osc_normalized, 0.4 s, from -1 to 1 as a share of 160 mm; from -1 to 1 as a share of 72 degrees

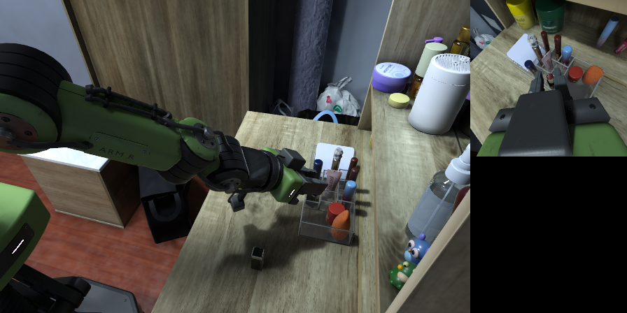R 611 352 66, 61 55 -57, 67 -74 0, 24. Camera 602 -91 516, -24 70 -67, 96 29 -3

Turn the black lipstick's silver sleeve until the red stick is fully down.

[0.000, 0.000, 0.000, -0.002, -0.004, 0.125, 0.49]
